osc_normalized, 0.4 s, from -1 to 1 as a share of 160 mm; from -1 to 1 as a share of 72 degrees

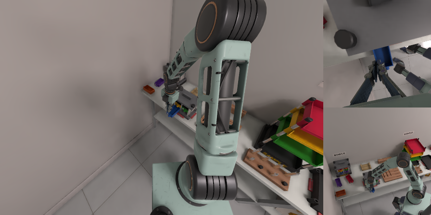R 468 54 34, 2 -1 -100, -73 -68 -1, 1. Base. Camera -4 131 647, 63 -3 -78, -6 -100 0

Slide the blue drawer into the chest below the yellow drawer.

[0.120, -0.131, -0.002, -0.003, -0.002, 0.000, 1.00, 0.000, 0.000, 0.000]
